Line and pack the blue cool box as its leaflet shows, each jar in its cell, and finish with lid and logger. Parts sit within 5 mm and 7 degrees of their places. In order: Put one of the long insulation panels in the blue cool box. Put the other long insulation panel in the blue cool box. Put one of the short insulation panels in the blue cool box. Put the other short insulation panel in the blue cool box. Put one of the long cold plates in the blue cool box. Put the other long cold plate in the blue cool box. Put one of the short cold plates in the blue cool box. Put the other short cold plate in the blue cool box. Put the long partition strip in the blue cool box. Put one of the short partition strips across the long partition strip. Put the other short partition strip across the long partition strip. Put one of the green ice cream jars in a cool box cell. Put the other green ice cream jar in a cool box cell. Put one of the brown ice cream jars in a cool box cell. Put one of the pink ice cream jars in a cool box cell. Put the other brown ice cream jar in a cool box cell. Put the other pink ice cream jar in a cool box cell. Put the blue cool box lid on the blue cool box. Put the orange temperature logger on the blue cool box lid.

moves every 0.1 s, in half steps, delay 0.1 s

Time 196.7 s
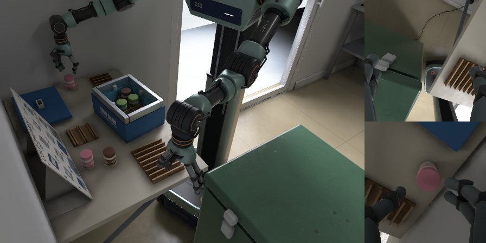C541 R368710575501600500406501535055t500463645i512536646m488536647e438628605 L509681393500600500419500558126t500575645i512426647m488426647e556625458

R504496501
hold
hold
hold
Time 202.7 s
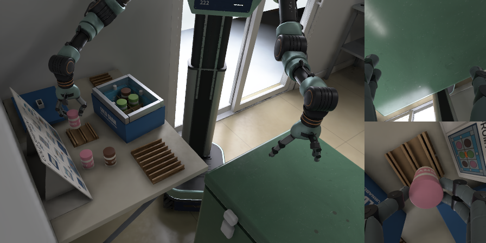C541 R397711492500600500402500481039t500472645i512528646m488528647e424628563 L606681420500600500400500501126t500575645i512426647m488426647e607624500

hold
R504470501502500501500
R510442497504500501500
R522418496507500502500
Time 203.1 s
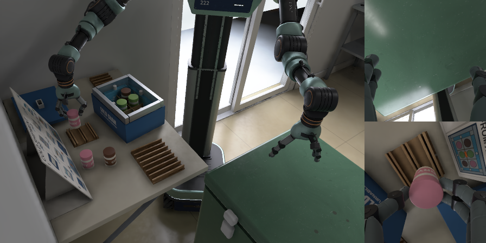C541 R397709492500600501402500481039t500472645i512528646m488528647e423627564 L606680420500600500400500501126t500575645i512426647m488426647e607625500

R535406499509502504500
R558408507509504504500
R579424518509508502500
R592446525507510502500
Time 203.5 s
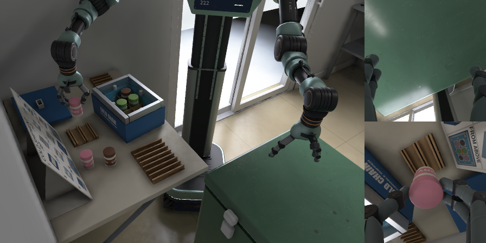C541 R405691492497600507402498482039t500472645i512528646m488528647e416616566 L606681420500600500400500501126t500575645i512426647m488426647e607624500

R601460529505510503500
R604474534502510501500
R605484538502512501500
R600488541498512501500
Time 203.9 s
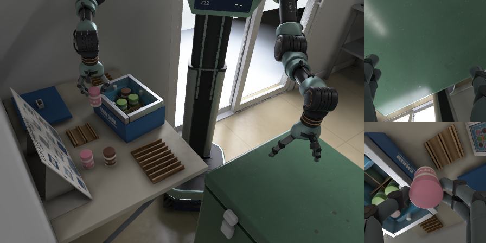C541 R425683497495599511401497489039t500472645i512528646m488528647e413608568 L606681420500600500400500501126t500575645i512426647m488426647e607625500

R603488545496510499500
R600490550493508498500
R600492550491510496500
R597498553491510496500
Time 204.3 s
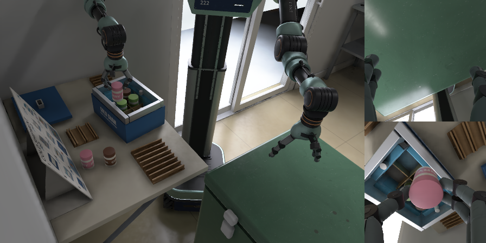C541 R446681506496600508400496496039t500472645i512528646m488528647e413609572 L606681420500600500400500501126t500575645i512426647m488426647e607624500

R590504550491510496500
R572512543493508496500
R549516528493506498500
R523512515498504499500
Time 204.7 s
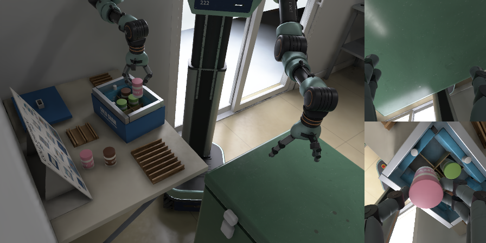C541 R465682516499600501400499504039t500472645i512528646m488528647e422624582 L606680420500600500400500501126t500575645i512426647m488426647e606624500

R508504506
hold
hold
hold
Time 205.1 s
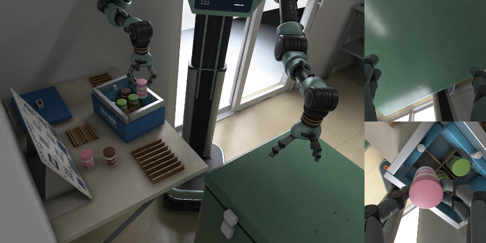C541 R468684518499600500400499505039t500472645i512528646m488528647e428629586 L606681420500600500400500501126t500575645i512426647m488426647e607624500

hold
R501518504
R501540502499500502500
R501552502
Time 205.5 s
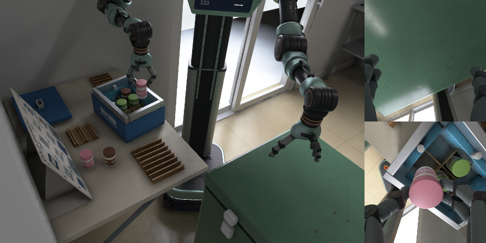C541 R468685518499600500400499505039t500472645i512528646m488528647e429631587 L606680420500600500400500501126t500575645i512426647m488426647e607624500

R501558502
R501564502
R501564502
R501560502
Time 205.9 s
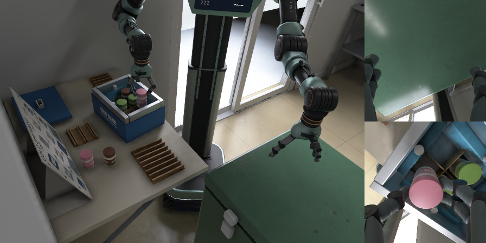C541 R468698517499600500400499505039t500472645i512528646m488528647e444641593 L606681420500600500400500501126t500575645i512426647m488426647e607624500

R501552502
R502538501
R502524501
R501516502
